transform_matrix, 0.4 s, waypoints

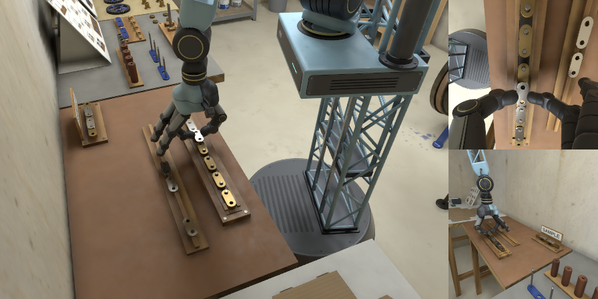R 435 209 50, 2 1 -100, 95 32 2, 14, tips 0 -21 158, 30 110 167, 0 17 160, -30 111 167. Camera 404 949 672, -4 -74 -67, -100 6 -1
matrix: -0.317 0.948 0.017 0.435 0.948 0.317 0.007 0.209 0.001 0.018 -1.000 0.050; gripper: 0.014; thumb: 0.000 -0.021 0.158; index: 0.030 0.110 0.167; middle: 0.000 0.017 0.160; ring: -0.030 0.111 0.167

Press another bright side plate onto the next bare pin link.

matrix: -0.303 0.949 0.086 0.436 0.953 0.301 0.028 0.209 0.001 0.091 -0.996 0.043; gripper: 0.000; thumb: 0.000 -0.019 0.157; middle: 0.000 0.014 0.159; ring: -0.030 0.111 0.168
